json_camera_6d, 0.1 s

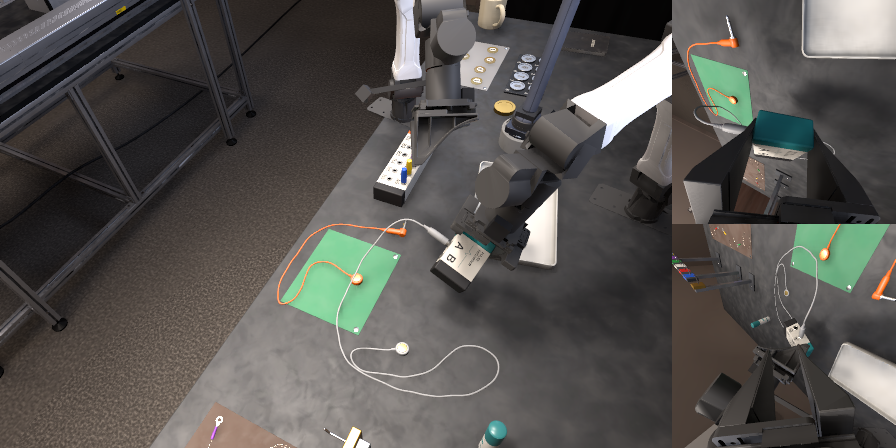R 137 -110 796, 2 100 6, 4 -6 100, 34. L 246 28 832, -36 64 68, 80 58 -12, 65. Camera 792, -8 -64 -76
{"right": {"position": [0.137, -0.110, 0.796], "rotation": [-0.999, 0.019, 0.042, 0.041, -0.063, 0.997], "gripper": 0.034}, "left": {"position": [0.246, 0.028, 0.832], "rotation": [0.475, -0.503, 0.723, 0.804, 0.582, -0.123], "gripper": 0.065}}

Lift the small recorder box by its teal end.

{"right": {"position": [0.146, -0.107, 0.793], "rotation": [-0.999, 0.017, 0.028, 0.027, -0.059, 0.998], "gripper": 0.034}, "left": {"position": [0.243, 0.006, 0.811], "rotation": [0.515, -0.522, 0.680, 0.744, 0.667, -0.052], "gripper": 0.055}}
